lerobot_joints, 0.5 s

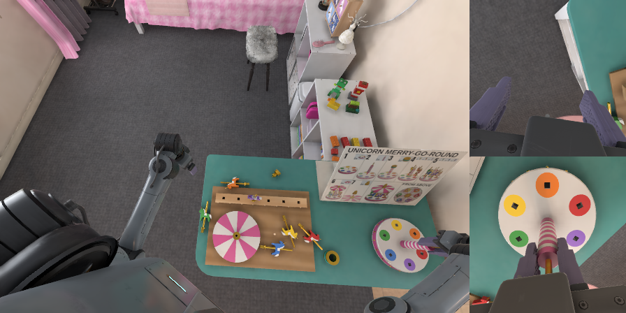R joints 35 18 22 54 11 -92 -28, 556 -547 145, 0 -1 -100, -20 -98 1, 27. L joints -19 -3 17 120 13 -101 -29, 297 356 114, 0 0 -100, 0 -100 0, 94. Torso joints 594. Base. Head 35 69. Camera 206 32 881, 30 21 -93, 58 -82 0
{"right_j1.pos": 34.8, "right_j2.pos": 17.8, "right_j3.pos": 22.5, "right_j4.pos": 53.6, "right_j5.pos": 10.9, "right_j6.pos": -92.1, "right_j7.pos": -27.6, "right_grip.pos": 28, "left_j1.pos": -18.9, "left_j2.pos": -3.4, "left_j3.pos": 17.0, "left_j4.pos": 119.7, "left_j5.pos": 12.5, "left_j6.pos": -100.9, "left_j7.pos": -29.5, "left_grip.pos": 100, "t1.pos": 593.7, "forward.pos": 0.0, "left.pos": 0.0, "turn_left.pos": 0.0, "pan.pos": 35.2, "tilt.pos": 68.8}

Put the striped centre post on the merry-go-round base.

{"right_j1.pos": 39.8, "right_j2.pos": 16.6, "right_j3.pos": 19.0, "right_j4.pos": 46.9, "right_j5.pos": 41.1, "right_j6.pos": -89.1, "right_j7.pos": 9.1, "right_grip.pos": 0, "left_j1.pos": -18.8, "left_j2.pos": -3.4, "left_j3.pos": 17.1, "left_j4.pos": 119.6, "left_j5.pos": 12.5, "left_j6.pos": -100.8, "left_j7.pos": -29.6, "left_grip.pos": 100, "t1.pos": 594.2, "forward.pos": -0.1, "left.pos": 0.1, "turn_left.pos": 0.0, "pan.pos": 35.2, "tilt.pos": 68.8}
